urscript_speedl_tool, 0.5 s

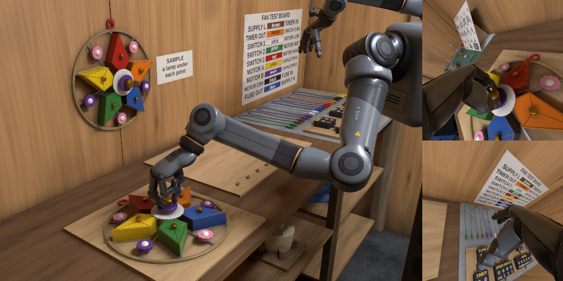R 383 242 1568, 0 100 0, -30 0 95, 96, tips 17 -13 122, 29 106 123, 6 107 125, -18 107 121. L -109 500 889, 0 100 -2, 88 1 47, 19, tips 17 -29 124, 25 -66 125, 6 -63 124, -13 -40 61. Base. Camera 586, 0 36 93, 100 0 0

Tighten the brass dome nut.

speedl(in_tool([0.000, 0.000, 0.000, 0.00, 0.00, 0.00]), a=5) # right
rq_move(0) # right
set_thumb([0.000, 0.000, 0.000]) # right
set_index([0.000, 0.000, 0.000]) # right
set_middle([0.000, 0.000, 0.000]) # right
set_ring([0.000, 0.000, 0.000]) # right
speedl(in_tool([-0.005, 0.002, 0.002, -0.01, 0.00, 2.05]), a=5) # left
rq_move(245) # left
set_thumb([-0.001, -0.001, -0.002]) # left
set_index([0.000, 0.000, 0.000]) # left
set_middle([0.000, 0.003, -0.001]) # left
set_ring([0.000, -0.001, -0.005]) # left
set_base([0.000, 0.000, 0.000])
